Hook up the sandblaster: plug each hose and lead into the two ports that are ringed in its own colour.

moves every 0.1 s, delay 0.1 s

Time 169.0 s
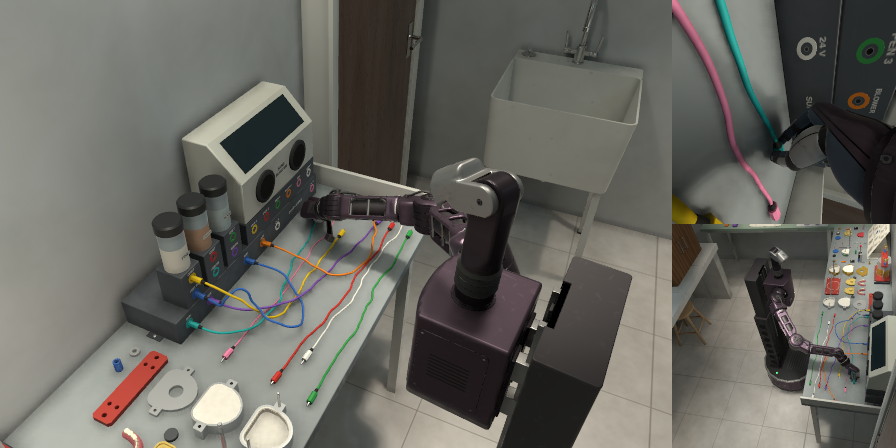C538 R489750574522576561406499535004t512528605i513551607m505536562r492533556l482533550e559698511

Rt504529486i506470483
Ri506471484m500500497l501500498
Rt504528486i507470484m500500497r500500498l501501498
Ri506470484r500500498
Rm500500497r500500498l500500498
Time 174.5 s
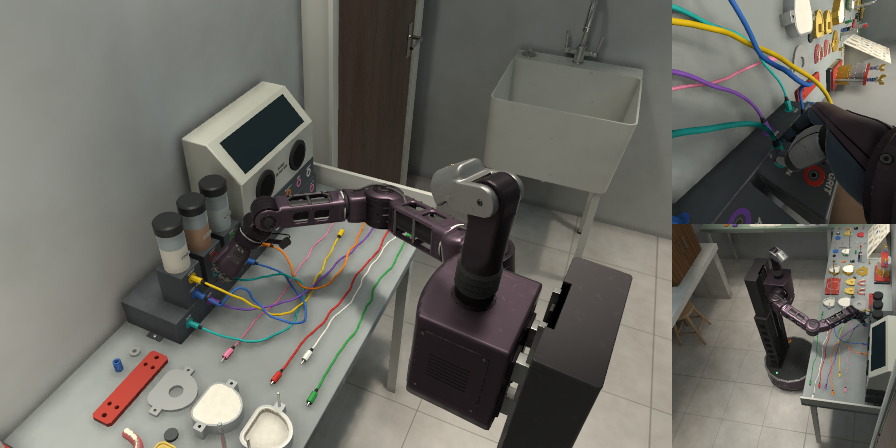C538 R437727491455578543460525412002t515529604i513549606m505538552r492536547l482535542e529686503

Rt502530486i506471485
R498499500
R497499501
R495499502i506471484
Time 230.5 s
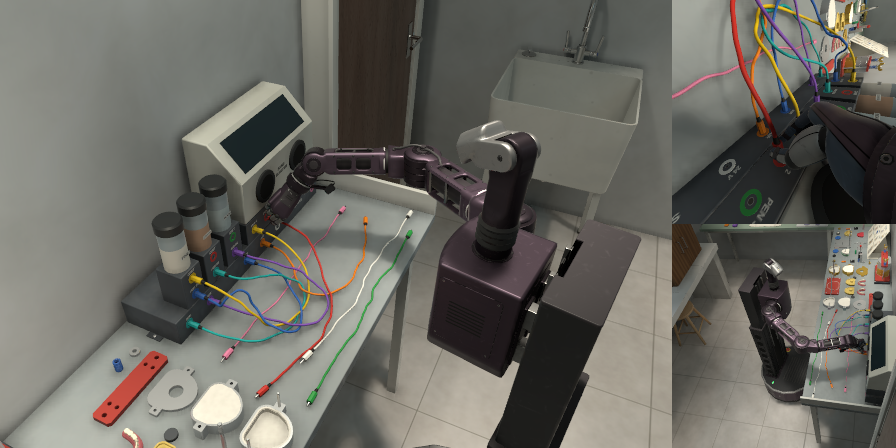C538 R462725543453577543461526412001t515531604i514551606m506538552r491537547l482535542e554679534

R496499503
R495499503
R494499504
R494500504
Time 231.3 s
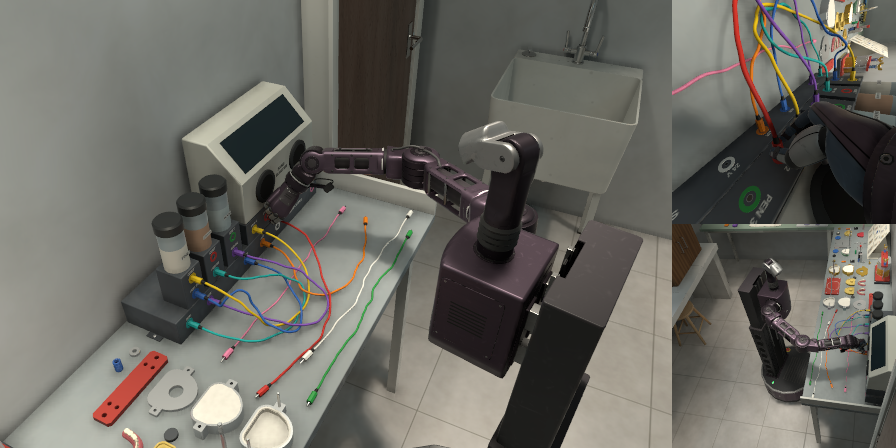C538 R461725544453577543461526411000t515531604i514551606m506538552r491537547l482535542e552679533

Rt499521491i503476489
R497500501t499507498i501491498
R499500500t500499500i500501500
R499500500t500497500i499503500
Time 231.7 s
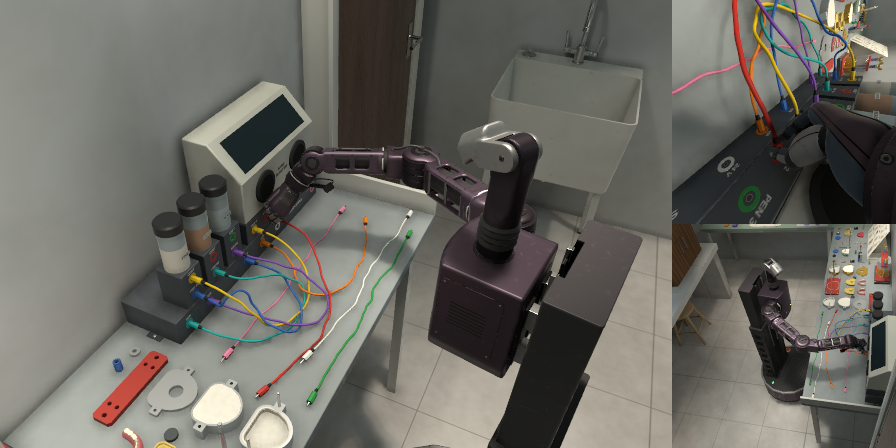C538 R461725544453577543461526412002t516530605i514552607m506538552r491537547l482535542e553679533

Rt499495499i499504499
Rt498493500i499505499m500499504r500498503l500499503
R502499498i499503499m500499505r500499503l500499502
R505499496500501500500t498497500i499500499m500500505r500498506l501498505
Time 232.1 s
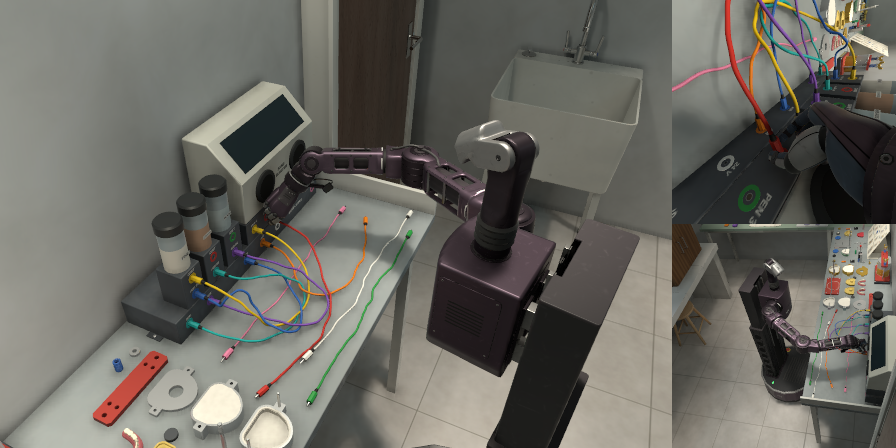C538 R461725544453577544461526412009t514525604i513557606m506537554r491535548l481535544e552679533

R507499494i499499500m499500505r500499503l500499502
R508499493500502500500t499500500m499500505r501498503l501498503
R508500493i500499500r500499503l501499502e509494505
R506500495500501500500m500500502l501499502e507496503
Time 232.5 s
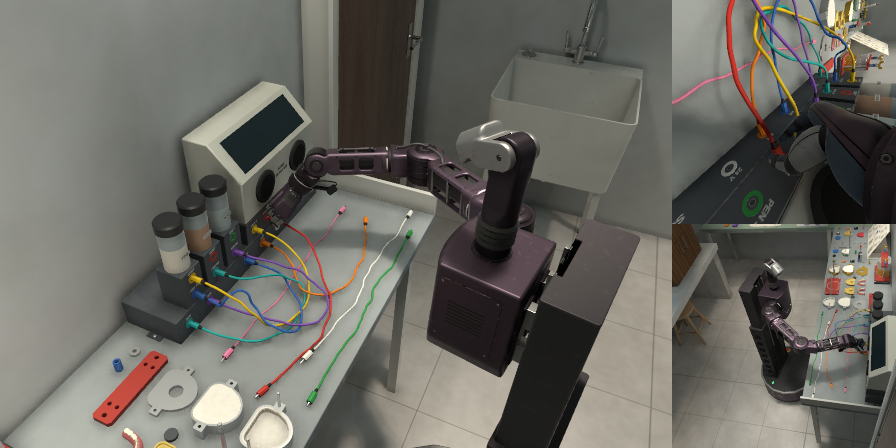C538 R464725542454577545459526413011t513523604i513557605m505536561r492534553l482533547e556678535

Rm500500501
Rl500500501
R500500499r500501501
hold
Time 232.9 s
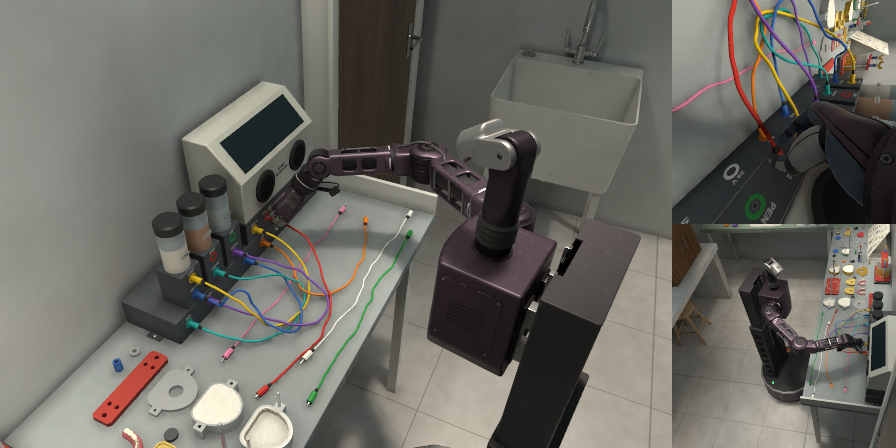C538 R465725542454577545459526413011t513523604i513556605m505536562r491534555l482532549e557677535

Rr500500501l500501501
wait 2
R500502499t500505500i500496500
R500505499
Rt500505500i500496500
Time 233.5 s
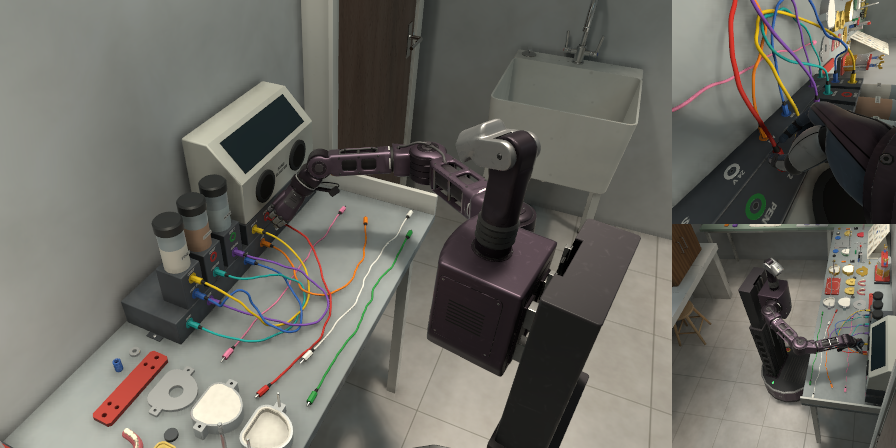C538 R465726542454577545459526413008t513525605i513554605m505536562r491534556l482533550e557678535

Rt500505500i501495500
R501499499t500504500
Rt499504500i500495500
Rt499505500i500495500
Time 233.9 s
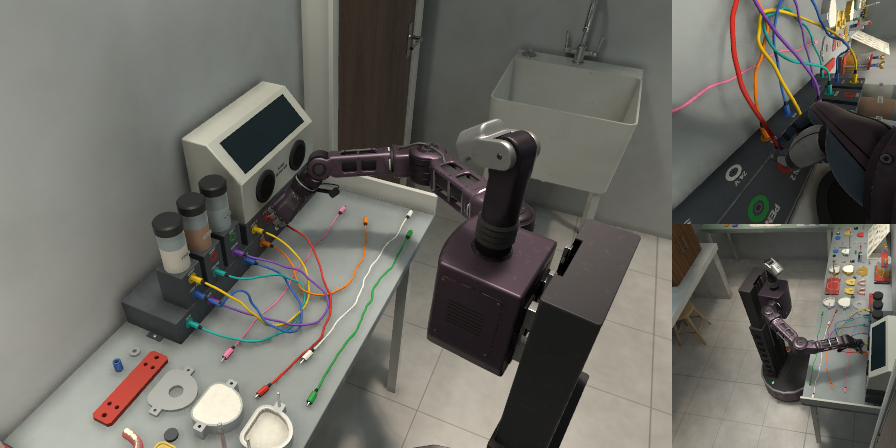C538 R465727542454577545459526413000t513530605i514549605m505536562r491534556l482533550e557678535

Rt500501499i500499499
R500497499t501506498i501495498r500500499l500500499
R499496499t501513496i502488496m500500497r500500497l500500498
R498496499t501515495i502486495l501500498
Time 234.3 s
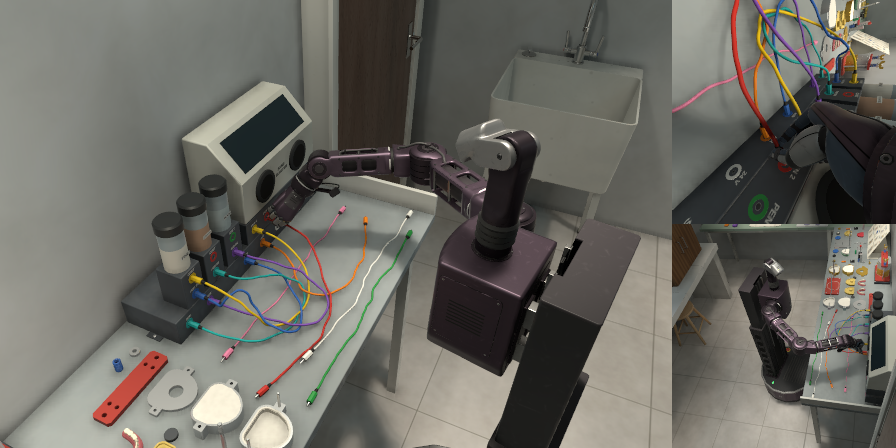C538 R465726542454577545459526413000t513531604i513548605m505536562r492534555l482533550e557678535

R497498500l501500498
R495499501m500500497r500500498l501501498
R494499502r500500498
R493499503m500500497r500500498l500500498
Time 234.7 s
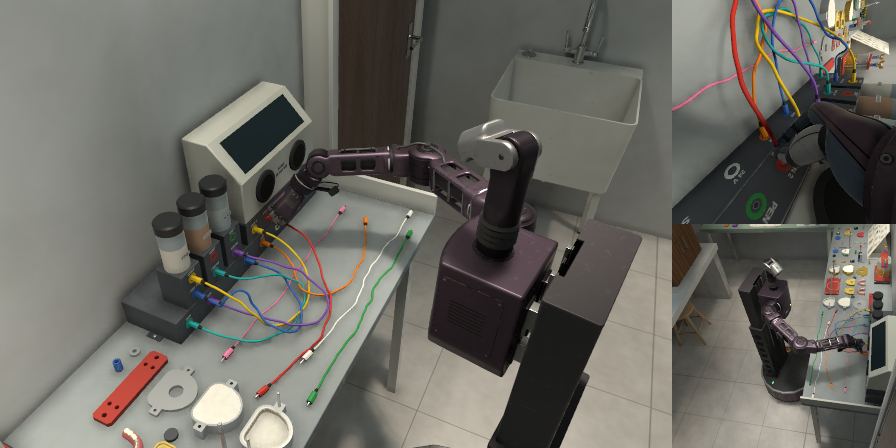C538 R464726542455577544459526413000t514532605i513547605m505537558r492534552l482534547e556678535

R492499504
R492500504m500500497r500500498l500500498
hold
hold
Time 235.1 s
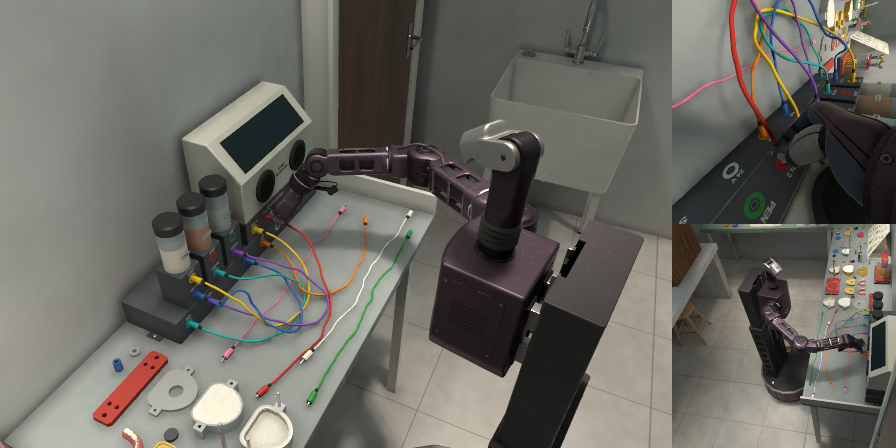C538 R464725542455577544459526413000t516532605i513547605m505537555r492533550l482534545e555678534

R493499504t499517494i503484494m500501498r500501498l500501498
Rt499518493i503483493
R492499505
R491500505r500501499
R490500505
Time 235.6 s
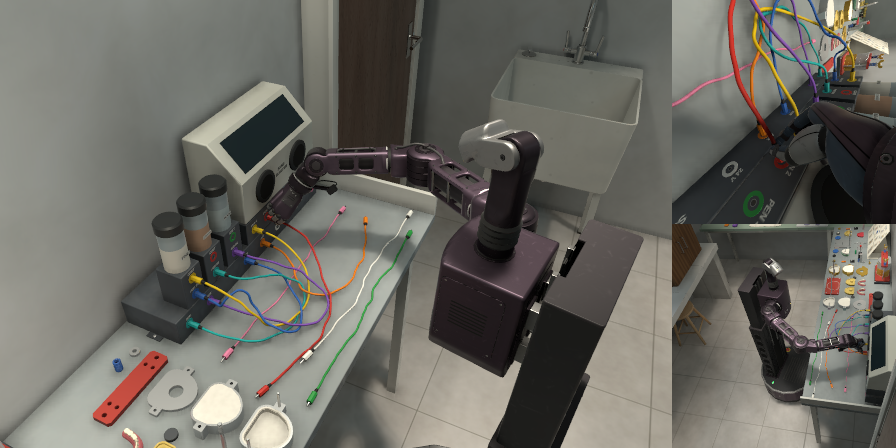C538 R464725543455578544459526413000t517533605i517547606m505538553r492534548l482535543e554678534

R489500506
hold
hold
hold
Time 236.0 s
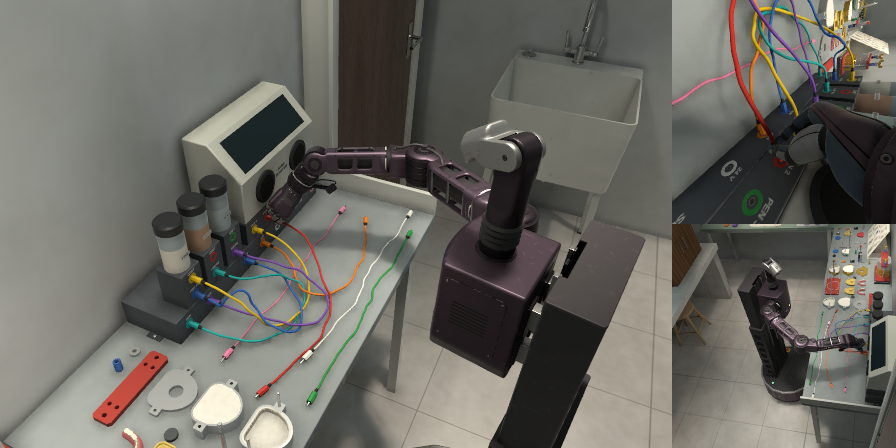C538 R463724543455577544459526413000t517533605i517548606m505538553r492535548l482535543e553678533

hold
hold
R492502504
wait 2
R496501502t497515494i500483493m500500501r500501500
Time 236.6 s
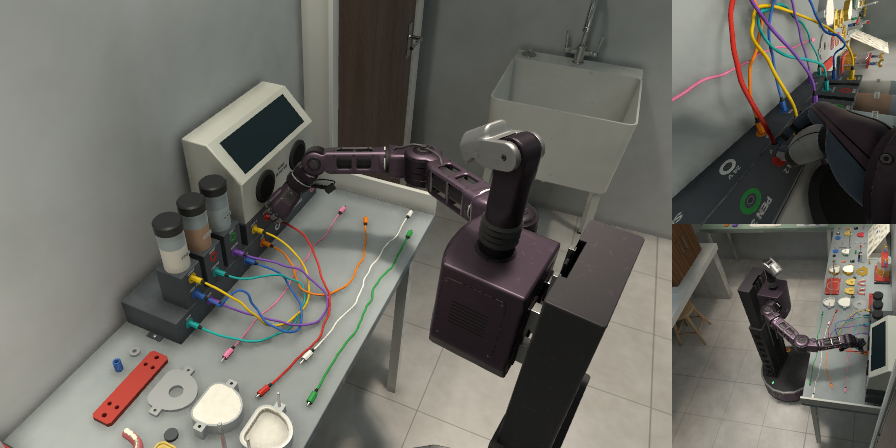C538 R462725543455577544459526413000t517533605i517548606m505538553r492535548l482535543e553678533

R499498500t496505497i499491496m500499504r500500501l501499503
R504492496t496494499i498503499m500498507r500499505l501498506
R509483492t497491500i498508500m500499505
R519477486499503501500t498489501m500500505
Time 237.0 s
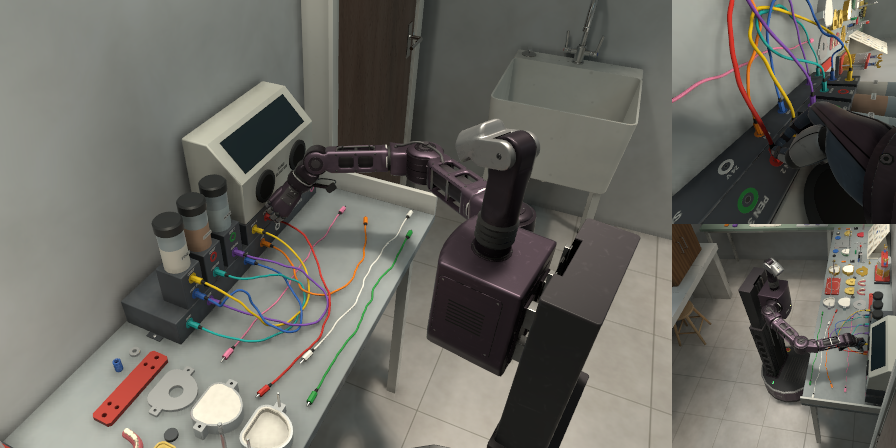C538 R463722542454577545459526413000t514532603i515546604m505536558r492534550l483533547e555677535

R527473482498505501500t499494501m500500502r500500502l500500502e529481512
R534471480497508502500m500500502r500500502e536480512
R537472480496510502500m500500502e539482509
R535475481496510502500r500500502l500500501
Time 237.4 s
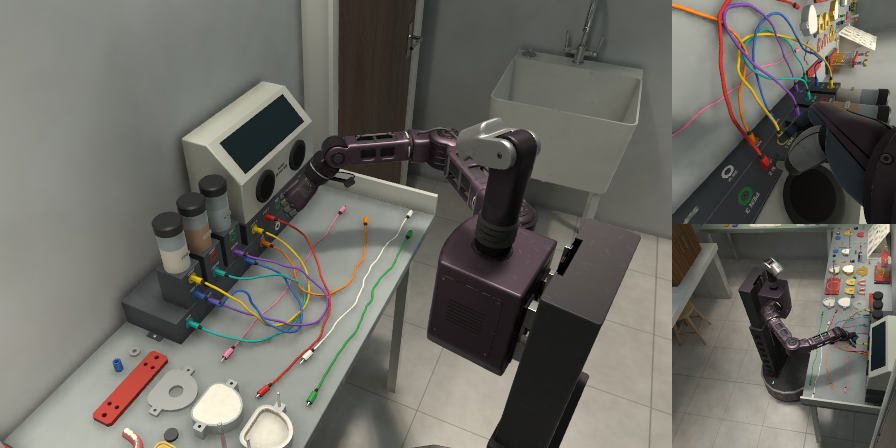C538 R476711535457577546450522416009t512524605i513555606m505536561r492534554l482533549e568670539

R531479483496509502500
R524482487497507501500
R518487490498506501500
R509493494
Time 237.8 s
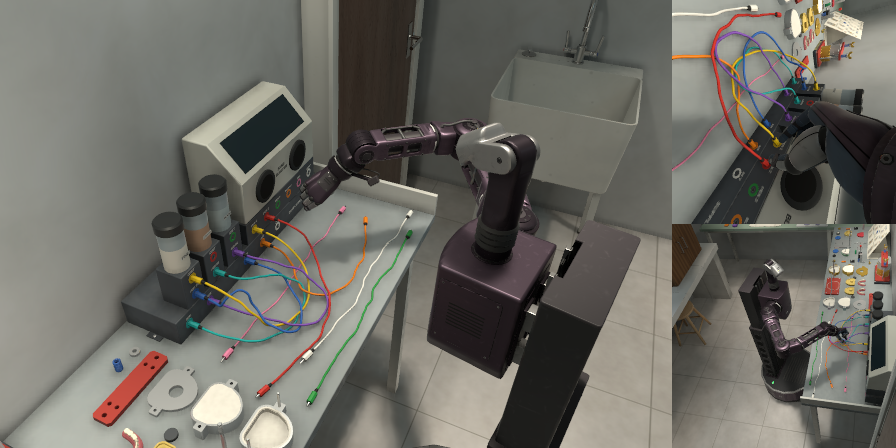C538 R488703529460578548439517422010t512524605i513555606m505536563r492534555l482533550e581665541

R503498497499501500500
hold
hold
B501497504
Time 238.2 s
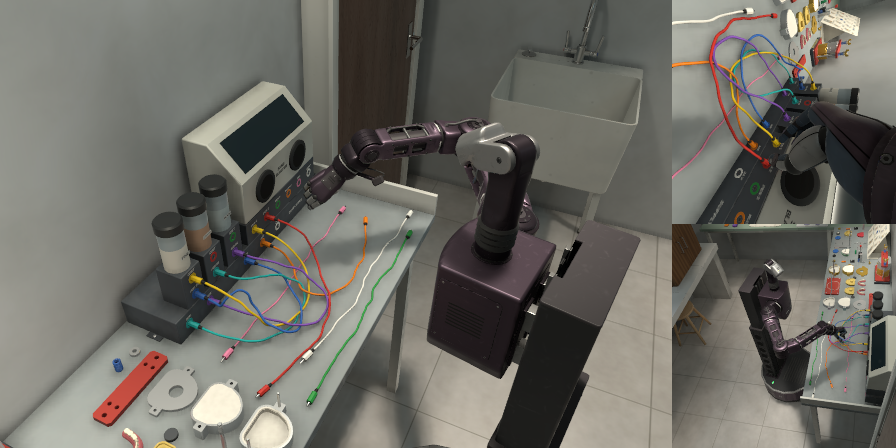C538 R490702529461579548438516423010t512524605i513555606m505536563r492534555l482533550e584665541

B503490515
B504483524
B504484522
hold
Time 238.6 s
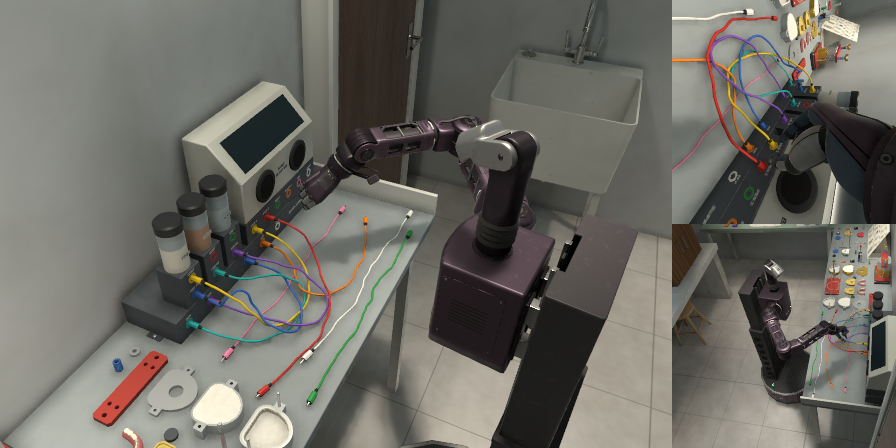C538 R486702529458579545442515420010t512524605i513555606m505536563r492534555l482533550e579665547

hold
hold
hold
hold
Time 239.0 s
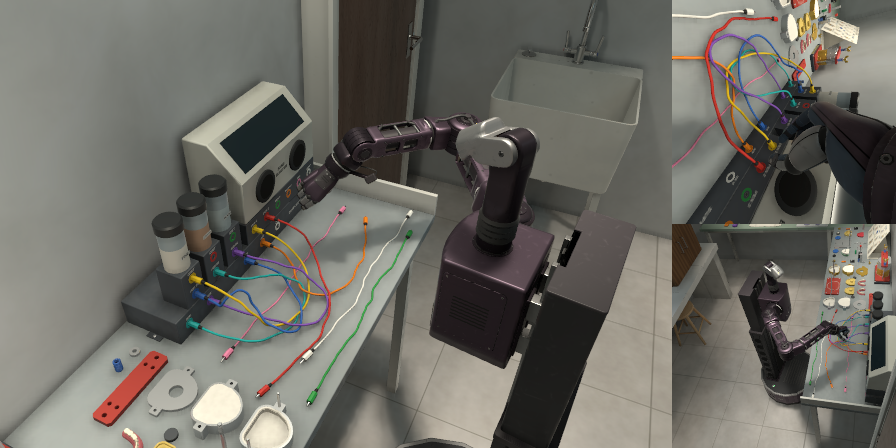C538 R485701528458578546442516420010t512524605i513555606m505536563r492534555l482533550e578665547

hold
hold
hold
hold
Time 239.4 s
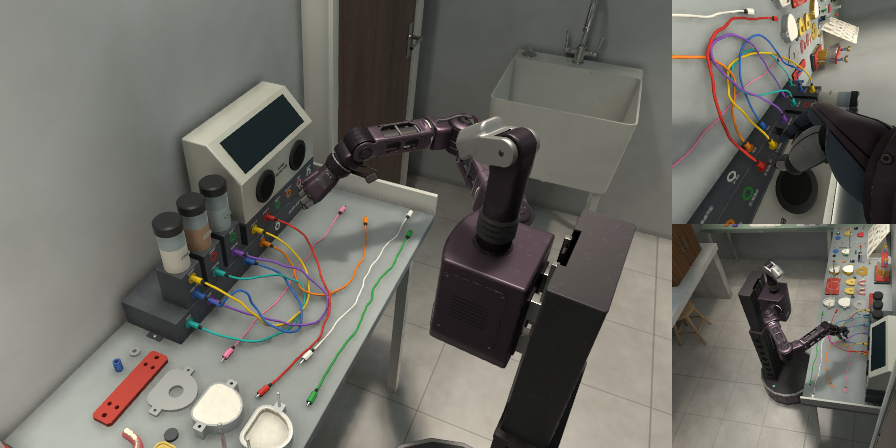C538 R486702529458579545442516420010t512524605i513555606m505536563r492534555l482533550e579665547

hold
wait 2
R500501498
R499503498499501500500
R499505498498502501500e501510501
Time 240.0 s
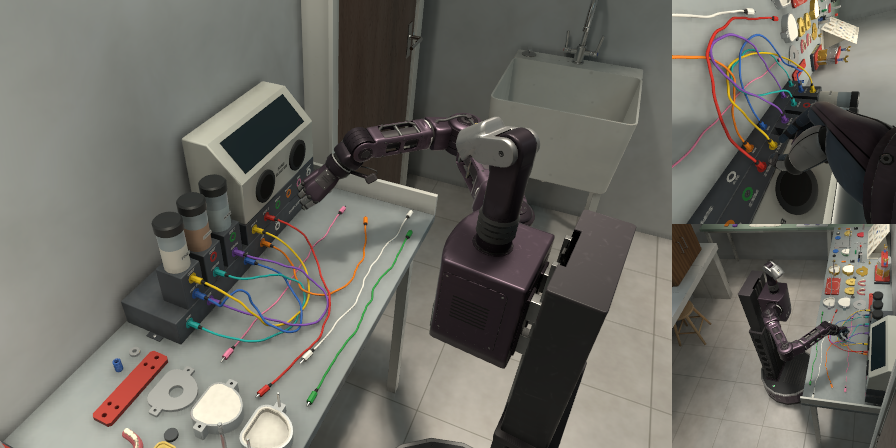C538 R486702529458579545442516420010t512524605i513555606m505536563r492534555l482533550e579665547

R499507498498502501500e500515501
R500509498497503501500e501517501
R500511498497504501500
R500512499497505502500
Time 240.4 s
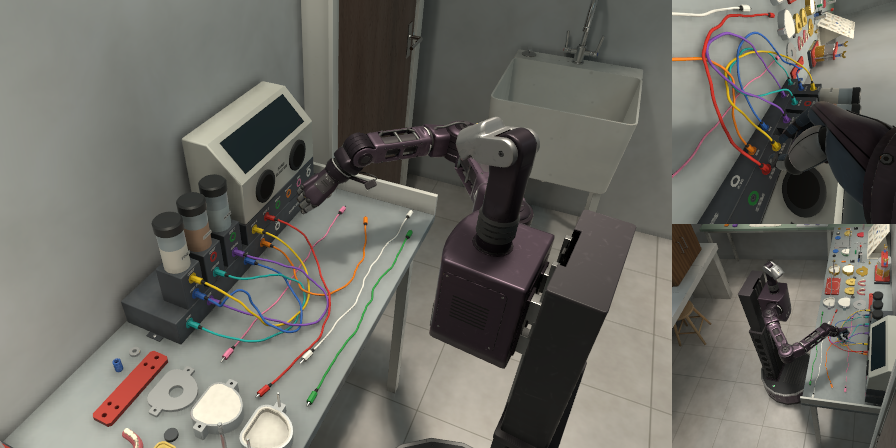C538 R485706529459580544439511422010t512524605i513555606m505536563r492534555l482533550e579670547

R501513500496506502500
R502515503495507502500
R504517506495509502500e508547497
R506518509494511502500e508557494
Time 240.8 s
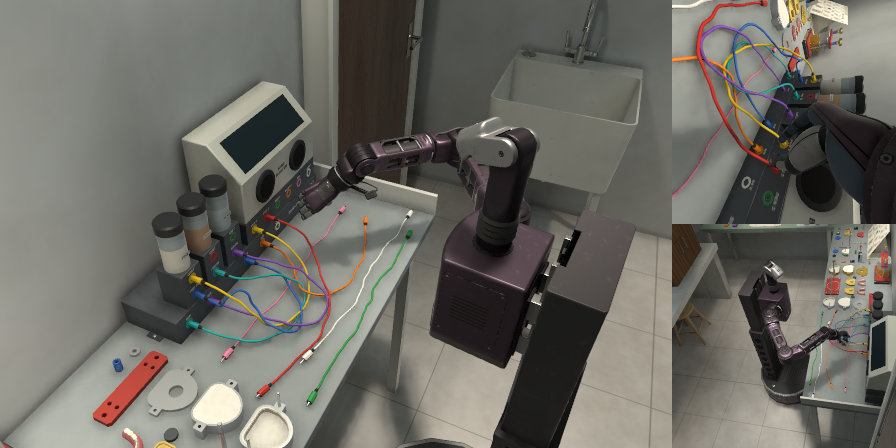C538 R486712530461582542431505427010t512524605i513555606m505536563r492534555l482533550e580674548

R510521514494514501500e514545493
R513521516495515502500e517532493
R516521518496516502500e520529492
R520521521496518501500e522528490
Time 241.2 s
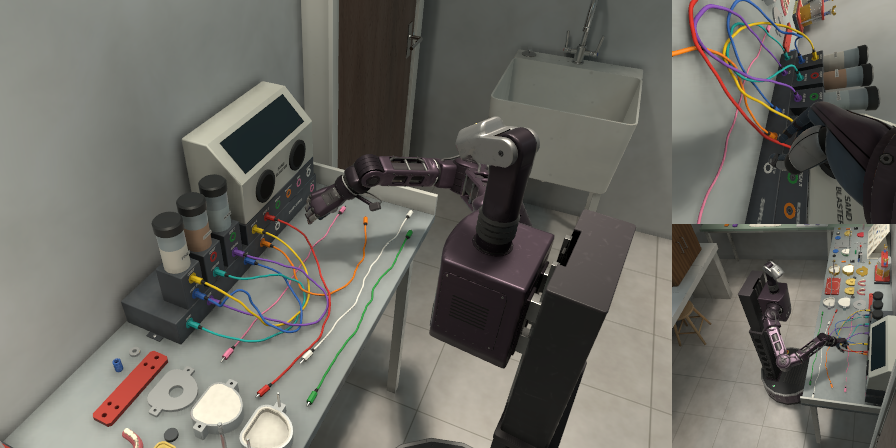C538 R490721536467584542418497443010t512524605i513555606m505536563r492534555l482533550e585693545

R523522525497519500500e524526489
R528523527498520500500e526523488
R532522529499521500500e528520487
R536520529500521499500e529516487
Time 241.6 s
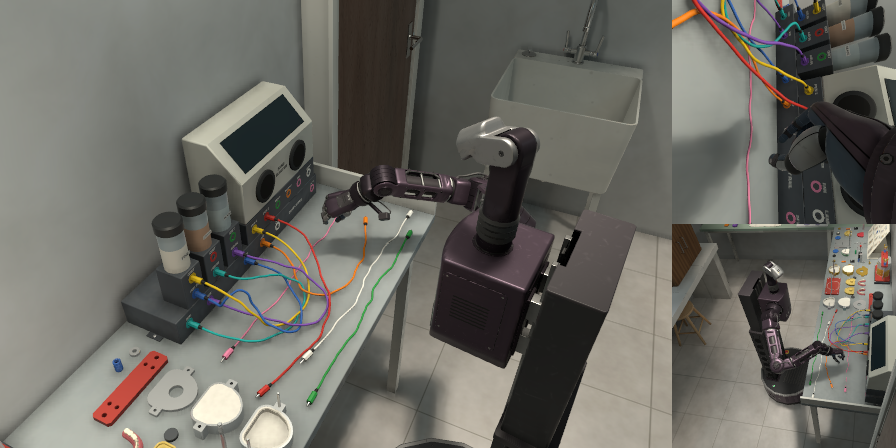C538 R502730547479586546405494469010t512524605i513555606m505536563r492534555l482533550e596705540

R539518529501521498500e529514486
R542516529502521498500e529511486
R543514528502520497500e528508486
R544511527503519497500e527504487
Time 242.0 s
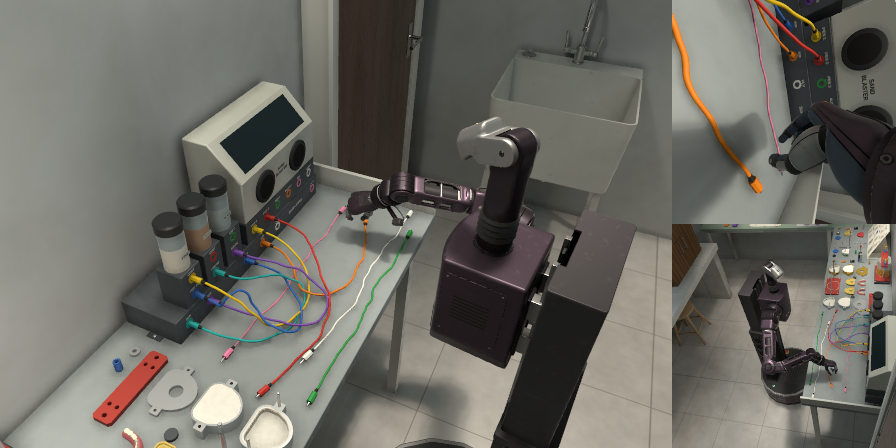C538 R520738561496586551400496499010t512524605i513555606m505536563r492534555l482533550e608711534

R544508525505518497500e526501487
R541505522505516497500e523500489
R538503519505515497500
R535501516505513497500
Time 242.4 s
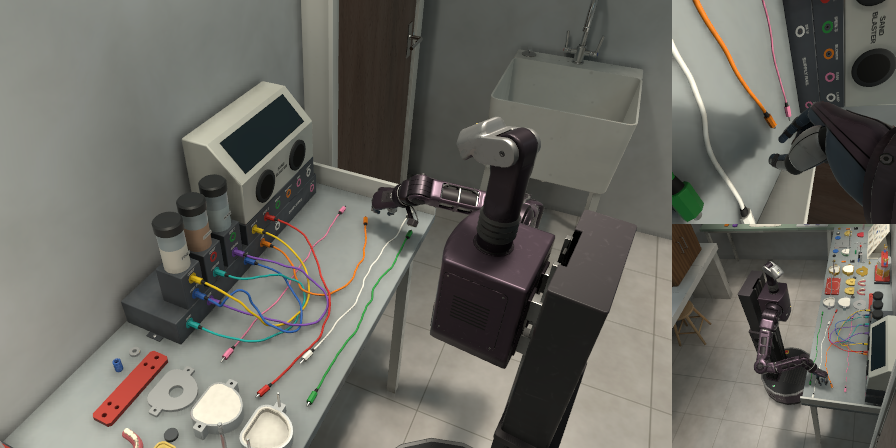C538 R539741572513583554403499524010t512524605i513555606m505536563r492534555l482533550e619711529

R531498513505511497500
R526497511505509497500
R521498509504508498500e510496495
R515498506503506499500e508495497
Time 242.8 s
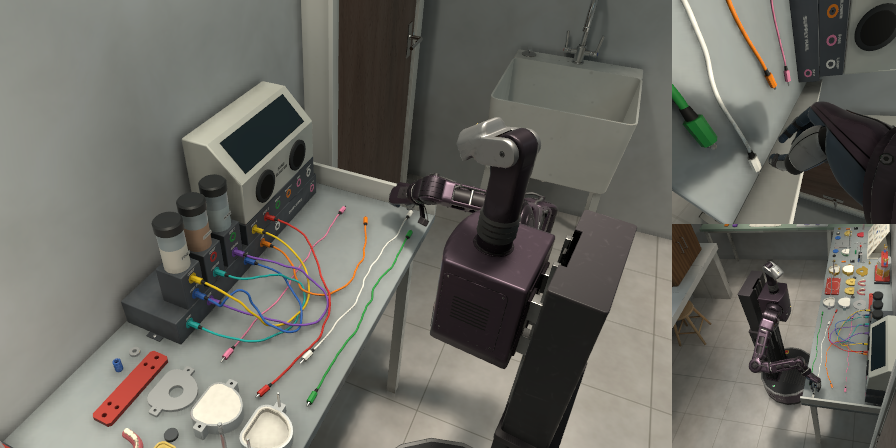C538 R553740578524578557408500539010t512524605i513555606m505536563r492534555l482533550e626710525

R509498503502503499500
R504499501501502499500
hold
hold
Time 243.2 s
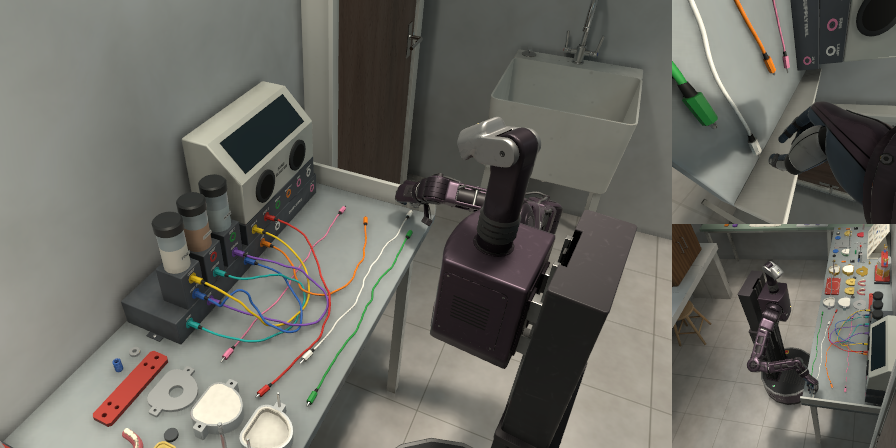C538 R556740579528577558410500544010t512524605i513555606m505536563r492534555l482533550e629709524

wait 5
R500499500500499500500
hold
hold
R499500499
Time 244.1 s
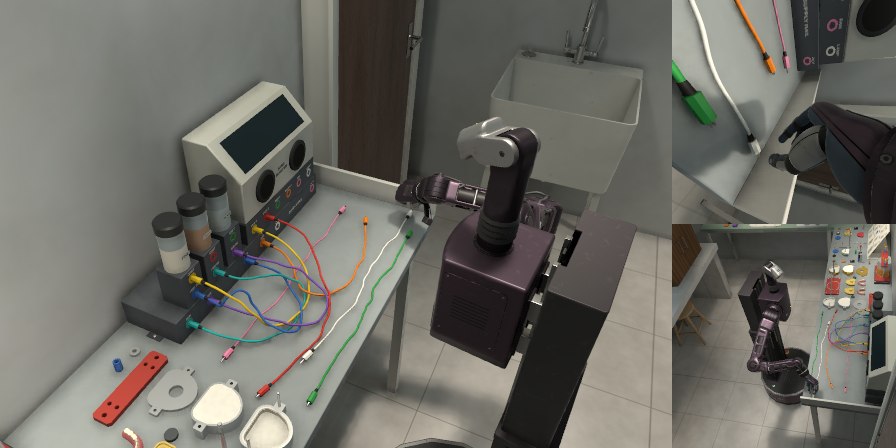C538 R556740580527577558410500543010t512524605i513555606m505536563r492534555l482533550e629709524

hold
R499501499
R499505499501502499500
R499509499501503499500
R499514499500504500500
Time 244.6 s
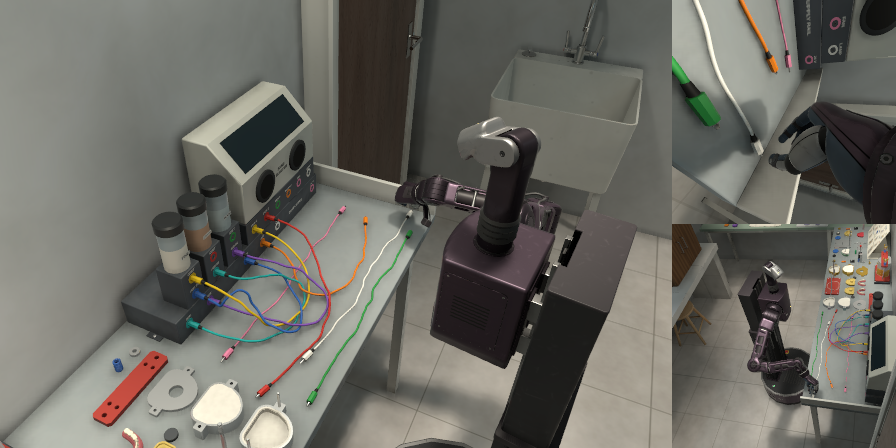C538 R556741579529576558410500545010t512524605i513555606m505536563r492534555l482533550e628710524

R499517498500504500500
R499516498500503500500
R499513499
R499509500
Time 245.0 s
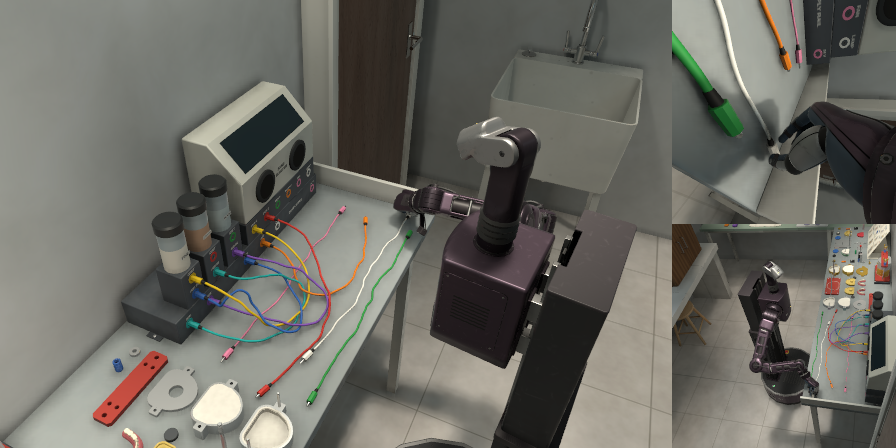C538 R556748579532576556413500549010t512524605i513555606m505536563r492534555l482533550e626714522

R499506499
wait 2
Rt501500500
hold
Rt501506500i501493500
hold
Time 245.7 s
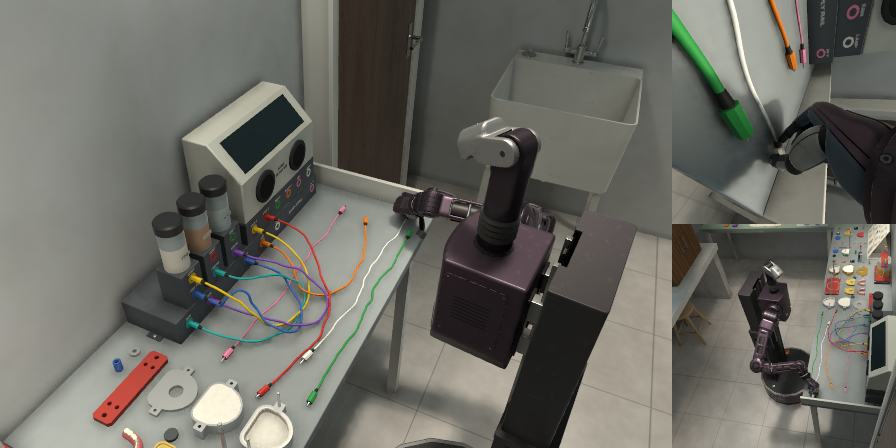C538 R556750579532576557413500549010t512524605i512555606m505536563r492534555l482533550e626716521

Ri501492500
Rt500506500i501491499
Rt500502499i501494498
Rt501512495i503484494m500500498r500500499l500500499
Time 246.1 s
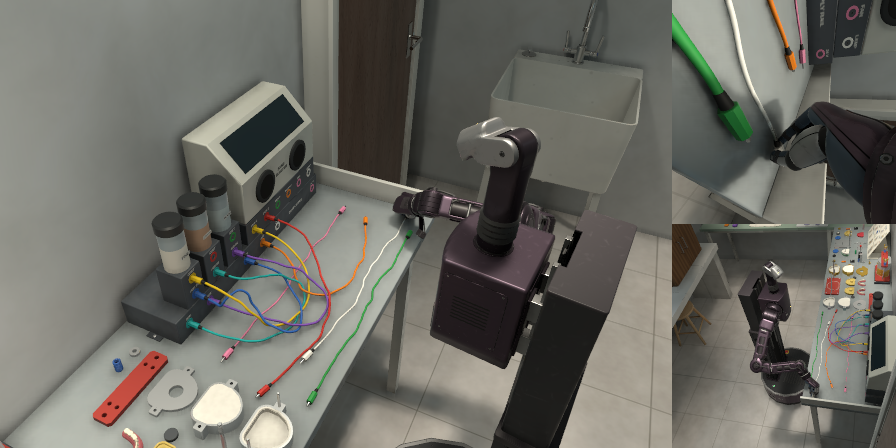C538 R556750579531576557413500549003t513528605i513552607m505536563r492534555l482533550e626716521

Rt503523490i505474488m500500497r500500497l500500498
Rt504530485i506469483l501500498
Rt504528486m500500497l501500498
Rm500500497r500500498l501501498
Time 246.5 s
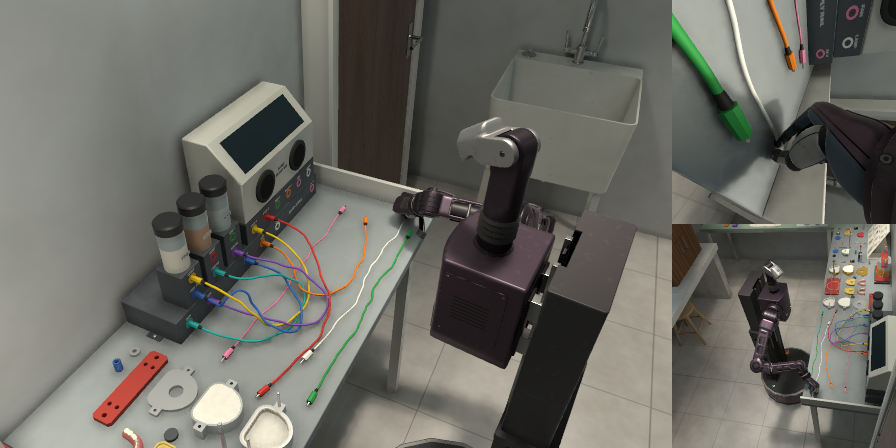C538 R556750579531576557413500549001t513530604i513550606m505536560r492534553l482533549e626716521

Rr500500498
Rm500500497r500500498l500500498
hold
Rm500500497r500500498l500500498
R499498497
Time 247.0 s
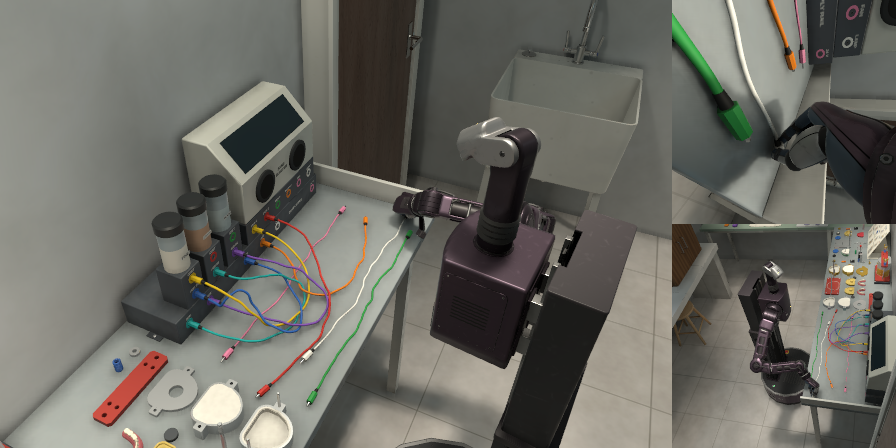C538 R556750579531576557413500549000t513531604i513550606m505537556r492534550l482533546e626716521

R498493495
R495485491t503524489i505472486m500501498r499501498l500501498
R491478488500498500500t502516494i503480492
R486471485500494501500t502512496i502484494
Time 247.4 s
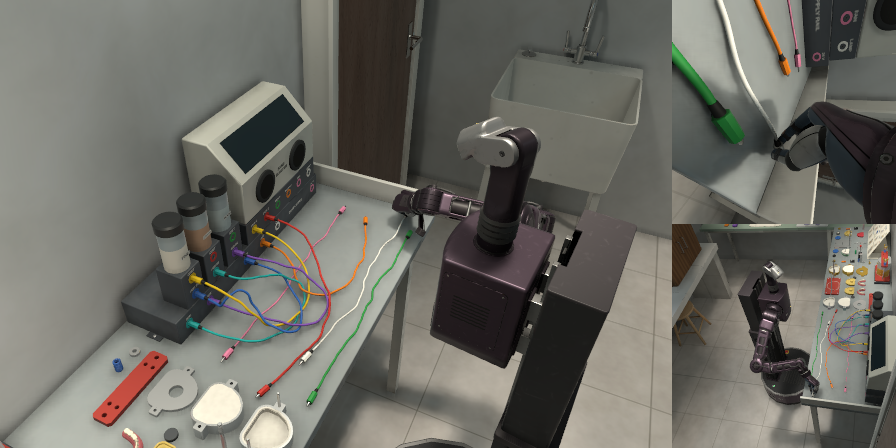C538 R555746577531576556413500548001t513530604i514550606m505537553r492535548l482534544e626715522

R482466484500490501500r500501499l500501499
R478466485501486501500
R475469487501484501500
R474475487500482502500r500501500
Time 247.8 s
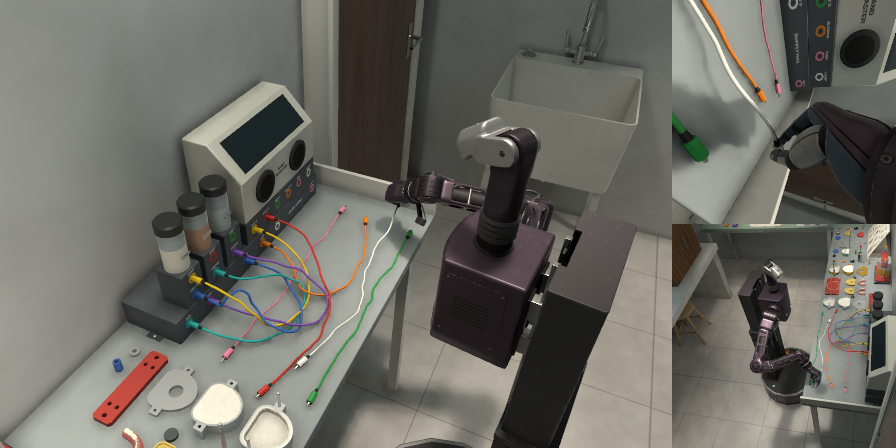C538 R545730570518576562405498530002t513529604i513550606m506538553r492536547l482535543e624707529

R474480486500481502500t502515495i503483494
R473485484500482502500t502518493i504480492
R471489482500482502500t502521491i504478490
R470493481500481503500t502518493i504481492
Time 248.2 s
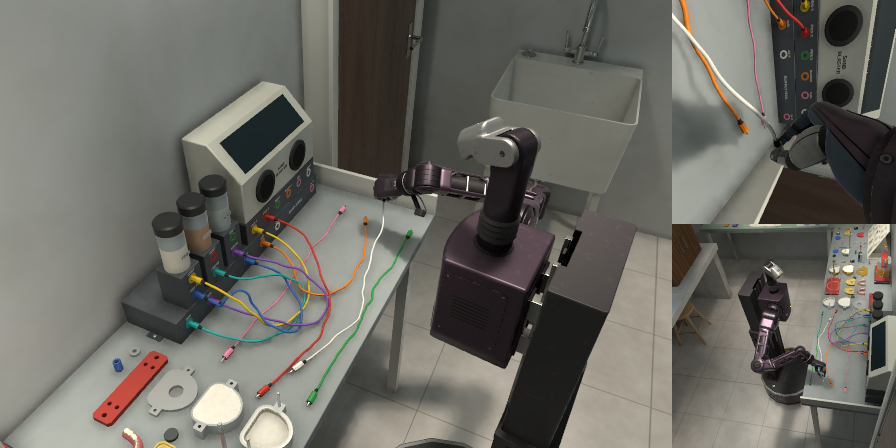C538 R534724564501576564400496507002t513529604i513550606m506538553r492536547l482535543e622703532

R470497480500481503500t502521491i504478490
R469500479500481502500t503524489i505476488
R468501480499482502500t504526488i506473487
R468502482499482502500t504529486i506471484
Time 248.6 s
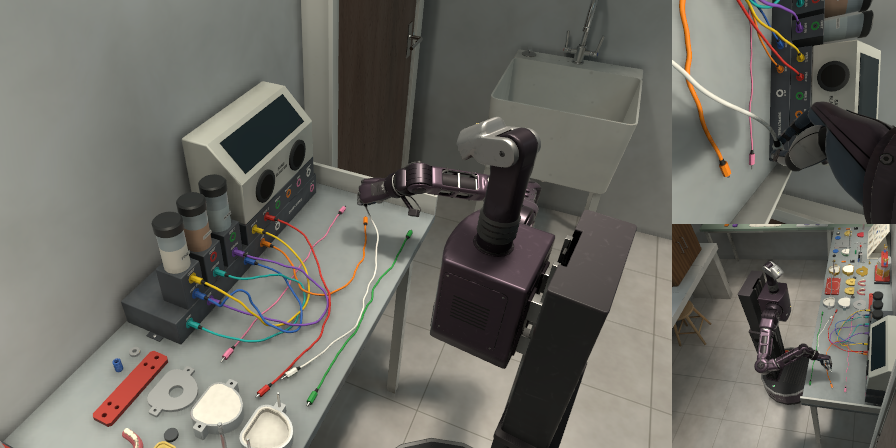C538 R521723556481576562402493479001t513529604i513550606m506538553r492536547l482535543e617702535

R468504483499481502500
R468507485499481502500
R468509488499482503500
R468512491499482502500
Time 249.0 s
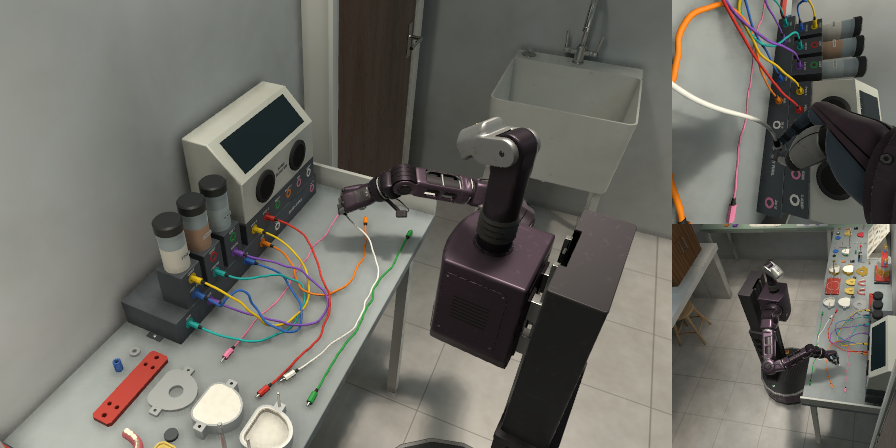C538 R506725549463576553412490454001t513529604i513549606m506538553r492536547l482535543e608705537

R468515494499481502500
R468517497499481502500
R468518499499482501500
R469518501499482501500
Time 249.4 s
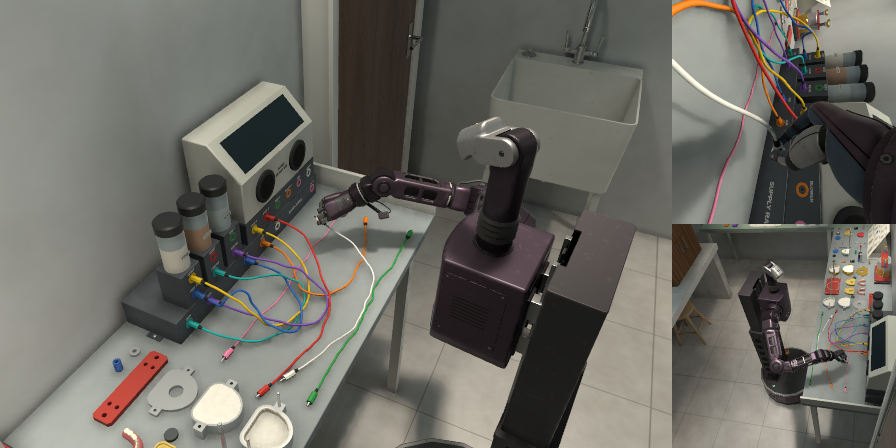C538 R492732547448576540428487432001t513529604i513549606m506538553r492536547l482535543e596709538

R471517504499482502500
R475515507499483502500
R478514509499485501500
R480511509499488501500
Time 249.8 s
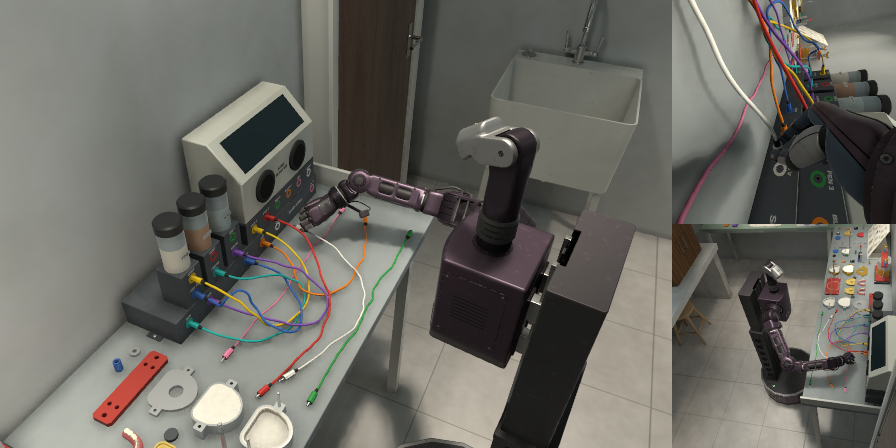C538 R479739550438575523448484416001t513529604i513549606m506538553r492536547l482535543e580713536

R482508508500492500500t503522491i504478490
R487505505500496500500t502514495i502486495
R492502503
hold
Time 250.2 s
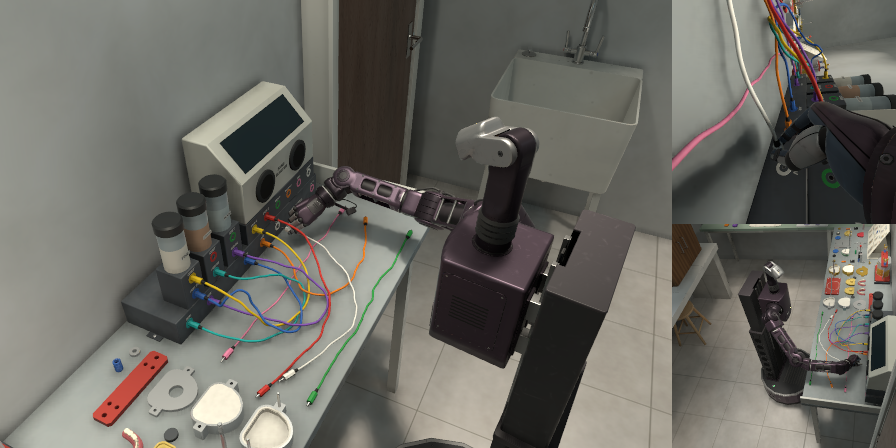C538 R472743552436575515458482411002t513529604i513550606m506538553r492536547l482535543e565712533

Ri503485494
hold
hold
hold
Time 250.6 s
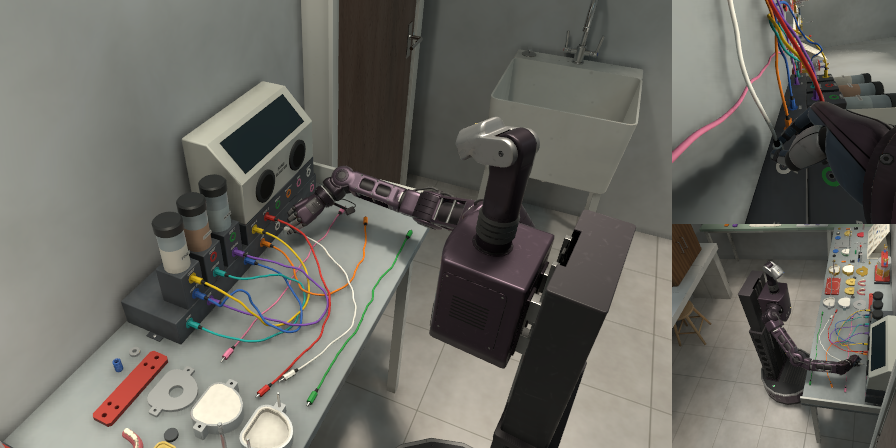C538 R472743553436575516458482411002t513529604i514550606m506538553r492536547l482535543e564711533

hold
hold
R501499500
hold
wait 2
